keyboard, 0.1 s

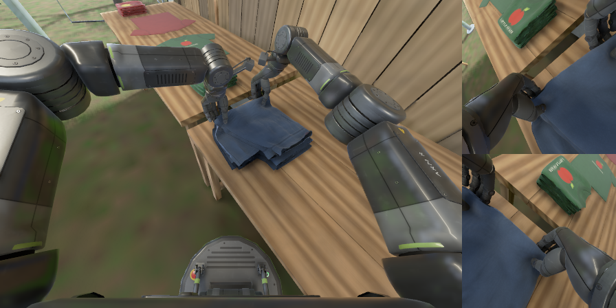R 123 402 533, 14 95 -28, -64 31 70, 15, tips 17 33 123, 22 62 127, 4 64 126, -14 64 124, -31 67 112. L -27 403 431, 21 95 -24, 43 -31 -85, 14, tips 15 -35 123, 21 -64 126, 3 -64 126, -14 -65 124, -31 -67 112. Base. Head 0 47. Camera 1263, 0 83 56, 100 0 0

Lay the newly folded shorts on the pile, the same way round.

R> a1 w2 i1 j1 z44 thumb -1 -3 -1 index 0 3 -1 middle 1 0 -1 ring 2 -1 0 L> a2 r1 w1 i1 z46 thumb 0 1 -1 index 0 -4 -1 middle 2 0 -1
